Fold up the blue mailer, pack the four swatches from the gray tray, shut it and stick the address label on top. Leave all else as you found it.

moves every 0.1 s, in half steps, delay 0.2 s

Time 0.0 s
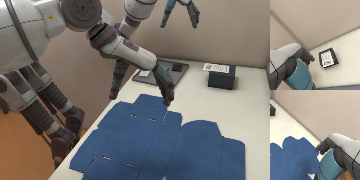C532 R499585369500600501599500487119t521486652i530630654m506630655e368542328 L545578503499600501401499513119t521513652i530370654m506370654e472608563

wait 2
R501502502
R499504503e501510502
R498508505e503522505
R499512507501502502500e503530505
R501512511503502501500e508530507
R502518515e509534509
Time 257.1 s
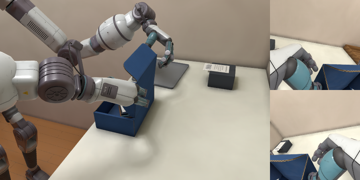C532 R493599394521564574593510465034t521530653i530585655m506585654e346543333 L514599450467564431407490535033t521469653i530415655m506416654e410615522

R518502533 L492502465
R513502527 L493500474t502500500
Rt503500500 L494500485
Lt502500500
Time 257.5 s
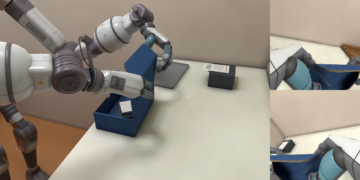C532 R497599403521564574593510466033t520531653i530585655m506585654e352541337 L512600442467564431407490535033t520469653i530415655m506416654e408616518

R501500502
Rt502500501 Lt503500500
Rt501499500i500498500m500499500 Lt502500500i500502500m500501501
R502500504i500495500m500495500 L501500497t501500500i500506500m500504500
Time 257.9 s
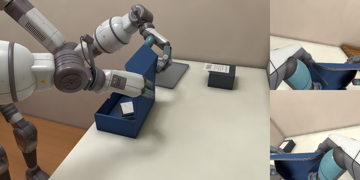C532 R498599403521564574593510465034t521531653i530585655m506585654e353541338 L511599441467564431407490535033t520469653i530415655m506416654e408616517

R502500504i500494500 L502500495m500505500
R503500505t500501500i500499500m500501500 L499500494i500506500m500505500e499500489
R503500505t501513497i500495498m500500499 L497500495i500501500m500505500
Rt503524495i500488496m500495498 L500500496m500505500
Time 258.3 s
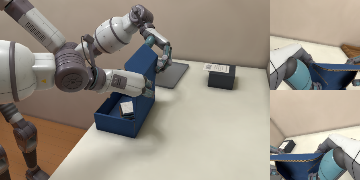C532 R498599404521564574593510465032t521529653i530581655m506581654e354541338 L511600440467564431407490535029t520469653i530420655m506419654e408616516

Rt504530491i499482494m500491497 Lt502493499i500505499m500501499
Rt502521493 Lt502480496i500513497m500503498
Rt500512496i500487496m500494499 Lt503470491i500519493m500507496
Rt501512496i500485495m500495499 Lt503472491i500518493m500508497
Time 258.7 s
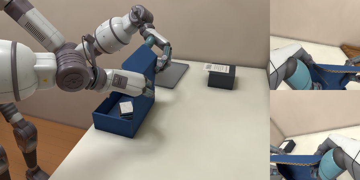C532 R498599405521564574593510465007t523548649i529574652m506576652e354541338 L511599439467564430407490535026t521469653i530423655m506422655e408616515

Rt500507498i500489497m500497500 Lt502479493i500517494m500508498
Rt500510497m500498499 Lt501485495i499515495
Rt500513495i500488495m500497498 Lt501484494i499516494m500505498
Rt500508498i500492497m500499499 Lt501483494i499516494m500506498
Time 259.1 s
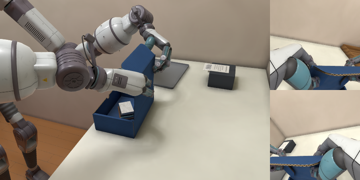C532 R498599405521564574593510465006t522547650i530572653m506574652e354541339 L511600439467564430407490535002t523453650i530431653m506430652e408616515

Rt500504499i500496499m500499500 Lt500491497i500508497m500503499
R500500496t500499500i499500500m500500501 L500500504t501500500i501500500m500499500
R494500489i500501500m500501500 L501498511i500499500
R489500483 L502498520t500500499i500499500m500498500
R482498464t500500499i500501500m500501500 L510498538t500500499i500499499
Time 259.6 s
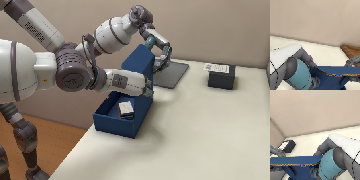C532 R498599404521564574593510465008t522546651i530573653m506574653e354541338 L511600439467564430407490535003t522454651i530431653m506430652e408616515

R477498442t500499500i500501500m500502500 L521500559t500500499i500499499m500498499
R474500425t500495500i500505500m500506500e460510474 L532498574t500504500i500495499m500494500
R474502425t499488502i500511501m500510501 L533498576t500512501i500487500m500487501
R478498432t499484502i500514501m500513501 L527500565t500519502i500481501m500484502
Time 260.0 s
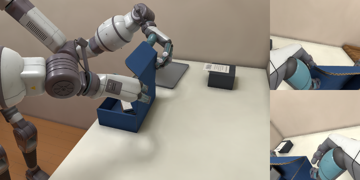C532 R494599395521564574593510465012t522544650i530575653m506576653e349542335 L514600449468564431407490535010t522458651i530427653m506426652e409615519

R482500446t500483502i500514501m500513501 L520500553t500522501i500479500m500486501
R489500467t500485501i500513500m500513501 L513500532t500516501i500487501m500488501
Rt500488501i500511500m500510501 Lt500510501i500491501m500489501
Rt500492500 L501502502t500504501
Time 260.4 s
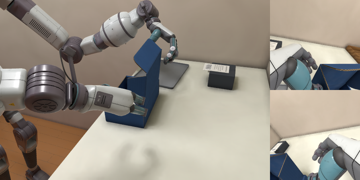C532 R490599382521564574593510465045t521526653i530591655m506592654e342545331 L520599462467564430407490535051t522479653i530406654m506409654e412612527

Lt500501500m500496500
Lt500499500
R502490504496500502500 L501504506500502500500t499500500m500499500
R505468513491498505500 L505514522502508499500t500504500i500496500m500495500
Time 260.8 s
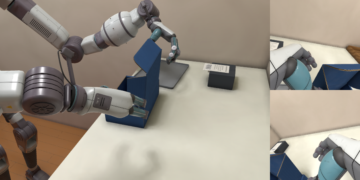C532 R490599381521564574593510465063t521516653i530600654m506599655e341546331 L520600463467564430407490535064t522485653i530400655m506400655e413612528

R508442527484496509500e529422502 L513526543504516498500t500508500i500492500m500492500
R511420540475494514500e542394509 L517538564505524497500t500510500i500490500m500490500
R517406552470492516500e554386523 L517544568506530494500t500511500i500489500m500489500
R523414563468490520500e567392543 L510550547508530493500t500511500i500489500m500489500
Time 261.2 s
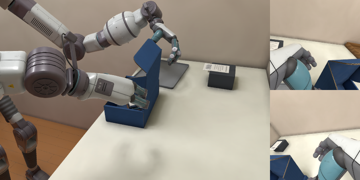C532 R491591384517570569593511466063t521516653i530600654m506600655e344538331 L522604469462566435410490542075t521490653i530394655m506394655e415610531

R528426571468490520500e576402559 L499552514508530493500t500512500i500489500m500489500
R534440577468492520500e583412575 L486552478508532493500t500512500i499489500m500489500
R538456584468492520500e586426590 L475552454509530495500t500511499i499491499m500489500
R543458590468490517500e588434605 L470546446507524496500t500507499i500493499m500491500
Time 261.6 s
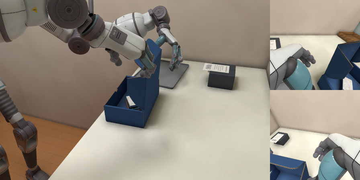C532 R495574397502586552594517469063t521516653i530600654m506600655e357515339 L522614477452570448422492562104t521504653i530379655m506380655e421603536

R545470594468490517500e588448618 L467542452504518495500
R552482597468492517500e592466637 L465532462503510496500
R558502596470492516500e589496648 L467524473502504499500
R564512590475494512500e582532649 L476512481
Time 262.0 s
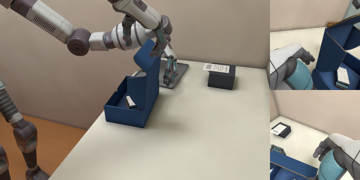C532 R504566415487594531593523470063t521516653i530600654m506600655e376501360 L515625467446574460433491574119t521513652i530372654m506370655e421603532

R560526579478494510500e572560647 L482512487
R549542564482496510500e551564638
R537550546487496505500e539554616
R518548524492498502500 L500498500
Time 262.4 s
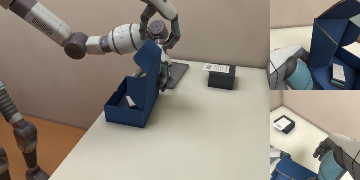C532 R515569431477596515592527470063t521516653i530600654m506600655e393506392 L510628464446574461434491574119t521513652i530372654m506370655e417608531

R506538506
R500520496
hold
hold
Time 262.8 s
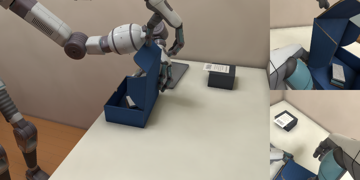C532 R519578438473596508591528470063t521516653i530600654m506600655e398515409 L510628464446574460434491574119t521513652i530372654m506370655e417608531

hold
hold
R498502501
R486506503
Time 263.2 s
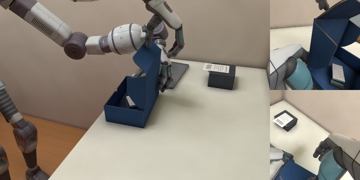C532 R519578438474596508591528470063t521516653i530600654m506600655e398515408 L510628463446574460434491574119t521513652i530372654m506370655e417608530

R470512508499500498500
R452518513497500495500e480512418
R441522517498500492500e476518411
R435524520499500489500e472528413
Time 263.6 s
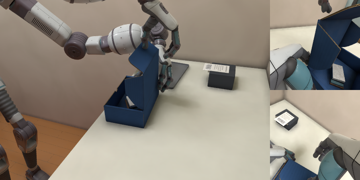C532 R515580439475597508592526470063t521516653i530600654m506600655e397515402 L510628463446574460434491574119t521513652i530372654m506370655e417608530

R434524521498500488500e470526421
R435532522495500487500t500500501e470522434
R439536522495500487500e475514447
R444542522497500486500 L496500502
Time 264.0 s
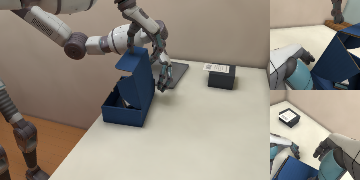C532 R501586443484599505594517469064t521516653i530600654m506600655e391520383 L510628463446574460434491574119t521513652i530372654m506370655e417608530

R446550518495500487500 L492502502
R453552514495500487500 L492498502
R462556514496500489500 L492500502
R472556511498500492500e492524490 L495502503
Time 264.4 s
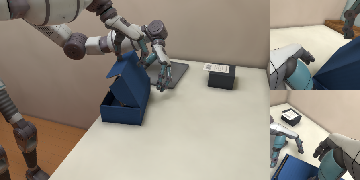C532 R491593447494600502595506469064t521516654i530600654m506600655e386523373 L509628464446574460434491574119t521513652i530372654m506370655e416609531

R481552506496500493500t501500499e495520496
R492546502495500487500e496522497
R502542499494500481500
R513532495494500485500
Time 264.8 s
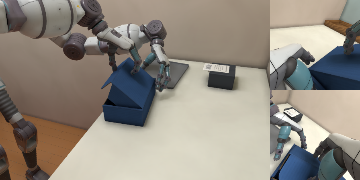C532 R484605449503600499595497469064t521516653i530600654m506600655e384528370 L508628464446574460434491574119t521513652i530372654m506370655e415610532

R521528493
R523526492498500496500 Li500498500
R517528493499500494500t500504500
R500530500497500486500t500505501e498520501
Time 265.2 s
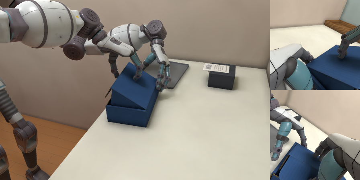C532 R487611448511599496594489469067t521512653i530600654m506600655e383532370 L508628464446574460433491574119t521513652i529370654m506370655e415610531

R484530504495502482500t501506501e495520498
R482520510499502498500t501507501e498510501 Li502504502
R490512510505500518500t501505500i500498500m500497499e504498507 Li502505502
R493508508510500531500t501508499i500496500m500494499e508492510
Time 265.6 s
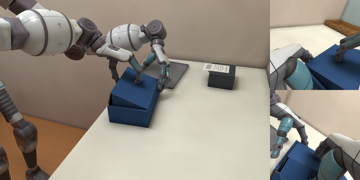C532 R486617448519598493593480469069t521512653i530600654m506602655e383536370 L508628464446574460433491574119t521513652i529367652m506370655e415609532

R492506507513500536500e509492511 Li502505502
R488508507513500536500e507498512
R485512506510500531500t500505500i500497500m501496500e503504510 Li500499500
R484518504507500521500t500504500i500499500m501500500e502508508
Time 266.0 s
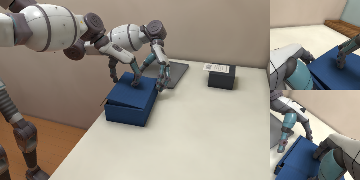C532 R483618450497600500595503469061t522517653i530597654m505599654e384535372 L508628464446574460433491574119t521513652i531372654m506370655e415610532

R490518503505500513500t500496500i500505500m500503500 Li499498499
R494516501
Ri500508501m500503501
Ri500508501m500502501
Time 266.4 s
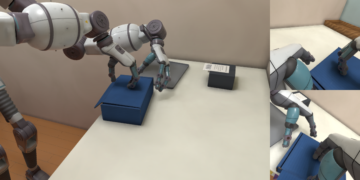C532 R480619451485599506594516469058t522519653i530595654m506598654e385536374 L507627464446574460434491574119t521513652i530373654m506370655e415609531

hold
Ri501509501
Rm500502501
Ri501510501 L504502500
